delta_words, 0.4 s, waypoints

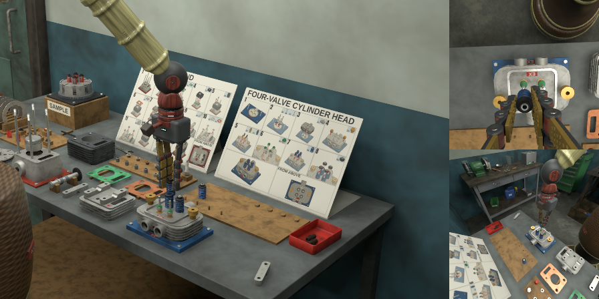R -116 767 1621, 0 100 1, -78 0 62, 21. Base. Camera 929, 1 38 92, 100 -3 0

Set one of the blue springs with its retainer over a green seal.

R left 3 down 6 near 4 tipaway 0 close 21 B501500500
